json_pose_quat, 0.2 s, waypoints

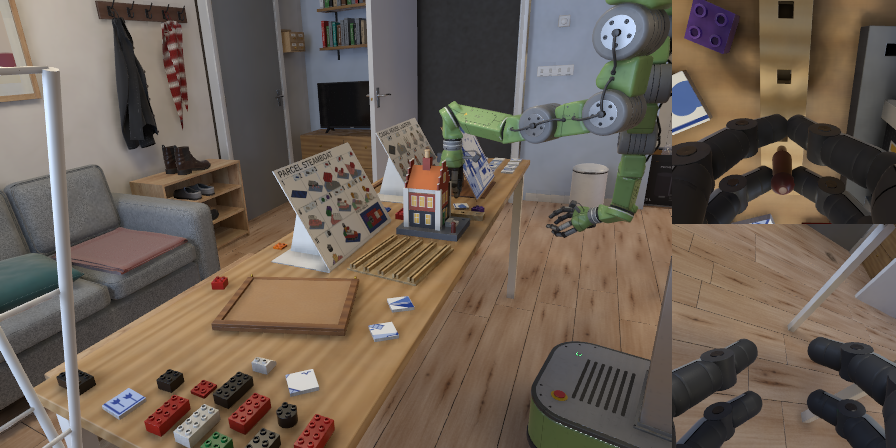R 322 -364 636, 88 -22 -42, 5 -84 55, 29, tips 18 -23 147, 18 22 147, -18 22 147, -18 -22 147. L 550 60 842, 0 -1 -100, -17 99 -1, 0, tips 18 8 146, 18 -5 146, -18 -12 147, -18 11 147. Base. Camera -82 1417 1278, 61 -72 -34, -78 -63 -7
{"right": {"position": [0.322, -0.364, 0.636], "rotation": [0.232, 0.826, 0.168, 0.486], "gripper": 0.029, "thumb": [0.018, -0.023, 0.147], "index": [0.018, 0.022, 0.147], "middle": [-0.018, 0.022, 0.147], "ring": [-0.018, -0.022, 0.147]}, "left": {"position": [0.550, 0.060, 0.842], "rotation": [0.001, -0.085, 0.996, -0.003], "gripper": 0.000, "thumb": [0.018, 0.008, 0.146], "index": [0.018, -0.005, 0.146], "middle": [-0.018, -0.012, 0.147], "ring": [-0.018, 0.011, 0.147]}, "base": [0.000, 0.000, 0.000]}

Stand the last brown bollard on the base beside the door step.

{"right": {"gripper": 0.030, "index": [0.018, 0.023, 0.147], "middle": [-0.018, 0.023, 0.147], "ring": [-0.018, -0.023, 0.147]}, "left": {"position": [0.542, 0.067, 0.889], "rotation": [-0.001, -0.086, 0.996, -0.002], "thumb": [0.018, 0.006, 0.145], "index": [0.018, -0.002, 0.145], "middle": [-0.018, -0.007, 0.144], "ring": [-0.018, 0.005, 0.144]}}
